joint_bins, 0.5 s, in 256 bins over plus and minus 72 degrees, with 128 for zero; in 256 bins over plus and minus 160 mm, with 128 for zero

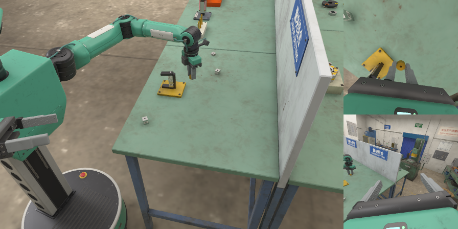R joints 68 43 -14 133 -112 74 9, 500 -171 506, 76 65 -7, 62 -68 38, 110. L joints 78 83 -73 92 -92 95 61, 512 607 123, 1 0 -100, 78 -62 1, 25. Torso joints 569. Base. Camera 935 -409 916, -35 63 -69, 90 43 -6

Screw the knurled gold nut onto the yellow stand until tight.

128 128 128 127 128 128 128 255 128 149 132 152 136 131 162 0 127 128 128 128
